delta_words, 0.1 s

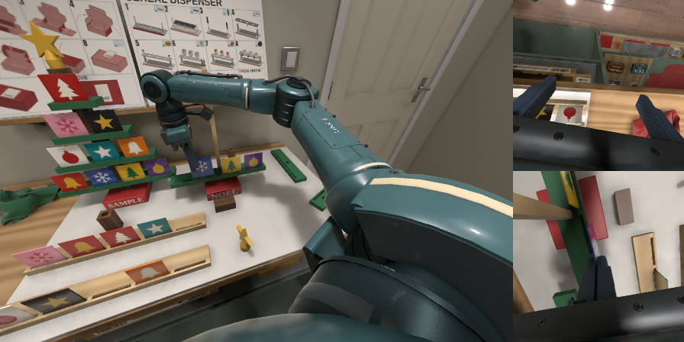R -187 279 428, 14 99 3, 32 -2 -95, 1. L -443 295 -79, -17 97 19, -96 -12 -25, 110. Base. Head -44 36. Camera 441, 0 59 81, 100 0 0

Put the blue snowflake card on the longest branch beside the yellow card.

R right 10 down 5 away 19 tipaway 0 close 1 L right 0 B500500500
